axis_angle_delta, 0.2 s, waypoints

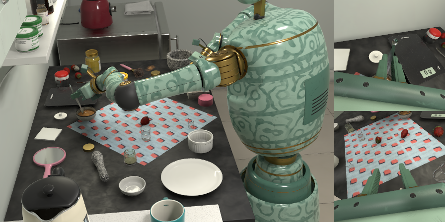R 432 32 106, 22 80 -56, 97 -26 0, 44. L 707 390 96, 84 21 -50, 25 -97 0, 11. Base. Camera -745 1470 1016, 58 -65 -49, -76 -65 -3

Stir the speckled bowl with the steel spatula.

right position: 0.0 0.0 0.0
left position: -0.5 1.1 -0.1; rotation: -0.02 -0.52 -0.86 0.1; gripper: 0.7
